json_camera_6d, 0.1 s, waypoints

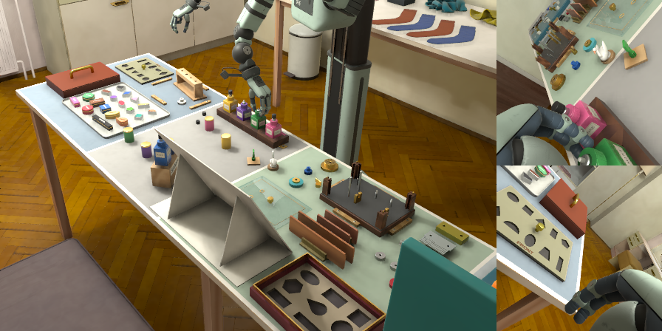R -304 -607 2394, -10 84 54, -93 11 -34, 24, tips 12 21 105, 20 57 106, 5 58 106, -8 34 55. L 36 -187 1823, -1 83 56, -68 -41 61, 23, tips 12 -20 104, 20 -56 106, 5 -56 106, -8 -34 55. Base. Camera 942, 0 -83 -56
{"right": {"position": [-0.304, -0.607, 2.394], "rotation": [0.344, 0.535, -0.772, -0.934, 0.111, -0.339], "gripper": 0.024, "thumb": [0.012, 0.021, 0.105], "index": [0.020, 0.057, 0.106], "middle": [0.005, 0.058, 0.106], "ring": [-0.008, 0.034, 0.055]}, "left": {"position": [0.036, -0.187, 1.823], "rotation": [-0.736, 0.371, -0.566, -0.677, -0.414, 0.609], "gripper": 0.023, "thumb": [0.012, -0.020, 0.104], "index": [0.020, -0.056, 0.106], "middle": [0.005, -0.056, 0.106], "ring": [-0.008, -0.034, 0.055]}, "base": [0.000, 0.000, 0.000]}

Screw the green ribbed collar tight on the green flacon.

{"right": {"position": [-0.303, -0.608, 2.393], "rotation": [0.344, 0.536, -0.771, -0.934, 0.111, -0.339], "gripper": 0.024, "thumb": [0.012, 0.021, 0.105], "index": [0.020, 0.057, 0.106], "middle": [0.005, 0.059, 0.106], "ring": [-0.008, 0.034, 0.055]}, "left": {"position": [0.035, -0.187, 1.822], "rotation": [-0.787, 0.334, -0.519, -0.617, -0.436, 0.656], "gripper": 0.005, "thumb": [0.012, -0.024, 0.104], "index": [0.020, -0.050, 0.106], "middle": [0.005, -0.050, 0.106], "ring": [-0.008, -0.034, 0.055]}, "base": [0.000, -0.001, 0.000]}
